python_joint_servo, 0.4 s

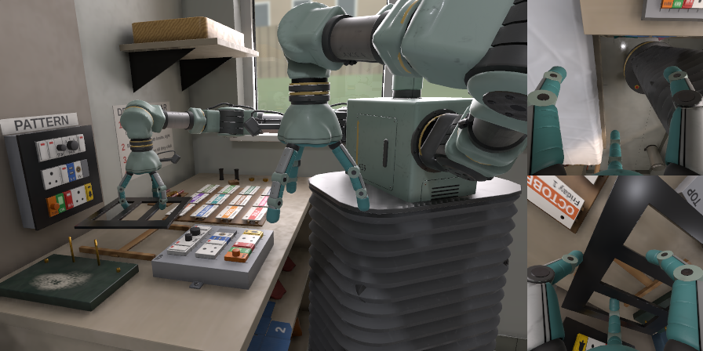R joints 92 29 -83 54 -135 120 93, 642 -286 97, 0 -1 -100, 33 94 0, 99, tips 0 -58 147, 51 28 147, -50 27 147. L joints 121 50 -92 125 -102 119 -55, 359 221 228, 0 0 -100, 0 -100 0, 142, tips 0 82 147, 71 -41 147, -71 -41 147. Torso joints 244. Base. Camera 558 696 398, -25 -94 -24, -96 26 -3
right.servo_j([1.604, 0.514, -1.451, 0.938, -2.348, 2.090, 1.618])
right.gripper.move(0.099)
right.move_thumb(0.000, -0.058, 0.147)
right.move_index(0.051, 0.028, 0.147)
right.move_middle(-0.050, 0.027, 0.147)
left.servo_j([2.115, 0.881, -1.610, 2.174, -1.777, 2.079, -0.960])
left.gripper.move(0.142)
left.move_thumb(0.000, 0.082, 0.147)
left.move_index(0.071, -0.041, 0.147)
left.move_middle(-0.071, -0.041, 0.147)
torso.move(0.244)
base.move(0.000, 0.000, 0.000)

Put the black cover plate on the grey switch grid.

right.servo_j([1.655, 0.476, -1.538, 1.003, -2.243, 2.048, 1.047])
right.gripper.move(0.084)
right.move_thumb(0.000, -0.048, 0.147)
right.move_index(0.032, 0.019, 0.146)
right.move_middle(-0.031, 0.019, 0.146)
